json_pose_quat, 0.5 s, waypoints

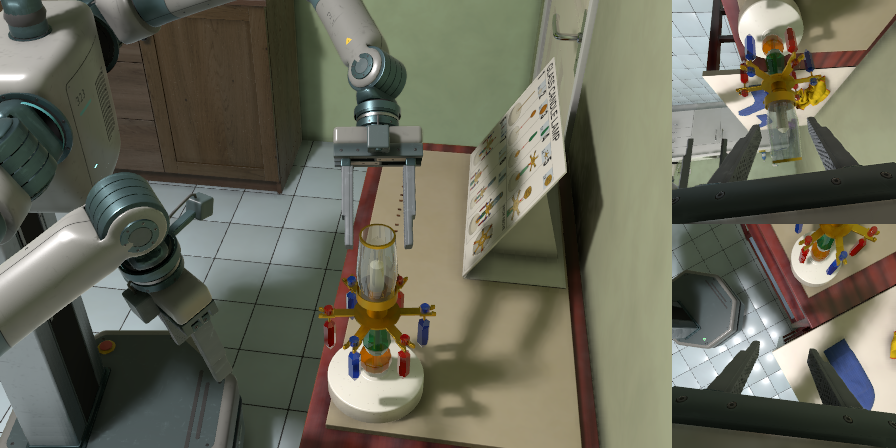R 387 -508 245, 14 15 -98, 71 -71 -1, 75. L 619 -330 281, 0 -82 -57, 100 0 0, 73. Camera 592 -1168 988, -3 78 -63, 100 2 -2
{"right": {"position": [0.387, -0.508, 0.245], "rotation": [0.042, -0.919, -0.381, -0.094], "gripper": 0.075}, "left": {"position": [0.619, -0.330, 0.281], "rotation": [0.327, 0.629, 0.626, -0.326], "gripper": 0.073}}

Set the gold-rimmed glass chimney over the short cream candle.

{"left": {"position": [0.660, -0.254, 0.327], "rotation": [0.326, 0.629, 0.626, -0.327]}}
